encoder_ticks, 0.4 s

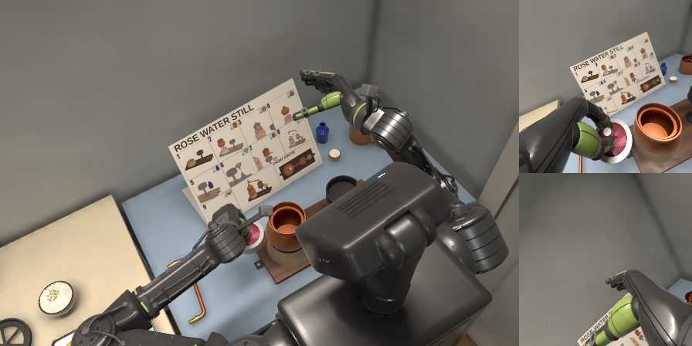R joints 37 27 -9 139 22 -87 101, 494 -158 501, 64 72 -26, 76 -65 8, 96, tips 15 -12 123, 21 106 124, 4 106 125, -13 107 122, -28 104 102. L joints 65 45 -79 132 35 -76 91, 415 63 235, 1 -32 -95, -100 2 -2, 10, tips 15 -33 124, 23 -58 125, 6 -58 125, -10 -43 56, -22 -42 51. Torso joints 468. Base. Camera -159 243 1274, 54 -23 -81, -49 -87 -9
2475,2350,1941,3635,2294,1060,3198,96,15,-12,123,21,106,124,4,106,125,-13,107,122,-28,104,102,2783,2560,1153,3547,2450,1187,3088,10,15,-33,124,23,-58,125,6,-58,125,-10,-43,56,-22,-42,51,468,0,0,2048

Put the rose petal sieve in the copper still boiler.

2474,2350,1941,3635,2295,1060,3198,96,15,-12,123,21,106,124,4,106,125,-13,107,122,-28,104,102,2870,2411,1165,3478,2544,1143,3046,0,16,-46,120,22,-52,123,6,-53,122,-10,-43,56,-21,-41,51,468,0,0,2048
